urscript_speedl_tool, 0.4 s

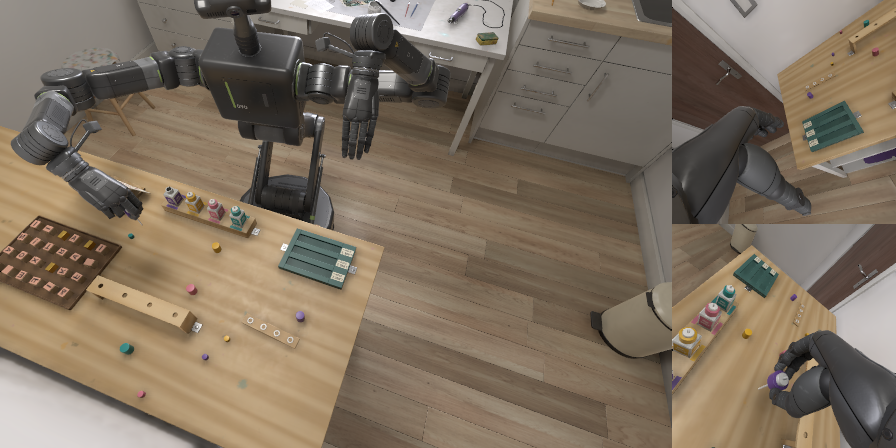R -504 706 494, -1 100 -1, 91 0 -41, 18, tips 16 29 124, 23 63 125, 6 61 125, -10 40 59, -21 40 53. L 51 566 624, 0 100 0, 17 0 99, 96, tips 15 12 123, 21 -106 124, 4 -106 125, -13 -107 122, -28 -104 102. Base. Camera 901, 2 84 55, 100 -2 0

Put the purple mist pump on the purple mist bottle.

speedl(in_tool([0.244, -0.055, -0.001, 0.00, -0.01, -1.64]), a=5) # right
rq_move(245) # right
set_thumb([0.000, 0.000, 0.000]) # right
set_index([0.000, 0.000, 0.000]) # right
set_middle([0.000, 0.000, 0.000]) # right
set_ring([0.000, 0.000, 0.000]) # right
set_little([-0.001, 0.002, -0.003]) # right
speedl(in_tool([0.000, 0.000, 0.000, 0.00, 0.00, 0.00]), a=5) # left
rq_move(0) # left
set_thumb([0.000, 0.000, 0.000]) # left
set_index([0.000, 0.000, 0.000]) # left
set_middle([0.000, 0.000, 0.000]) # left
set_ring([0.000, 0.000, 0.000]) # left
set_little([0.000, 0.000, 0.000]) # left
set_base([0.000, 0.000, 0.000])
